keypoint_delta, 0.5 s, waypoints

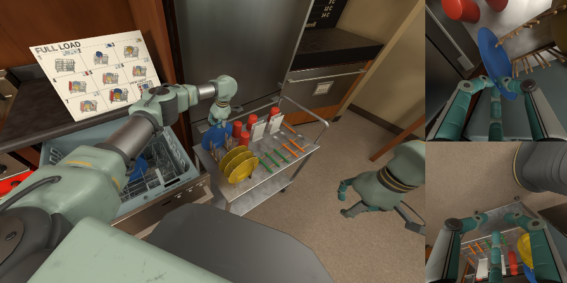R 400 479 175, 0 100 0, -94 0 34, 34, tips 0 -25 146, 22 12 146, -21 12 147. L 24 550 609, -10 98 18, 50 21 -84, 1, tips 0 10 145, 6 -5 144, -6 -5 144. Base. Head 20 48. Camera 919, 0 75 67, 100 0 0

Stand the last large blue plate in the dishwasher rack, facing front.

R500500500504500498495500501t500500500i500500501m500500500 L500412500498500504503501496t500489495i491507494m509507494 B500500500
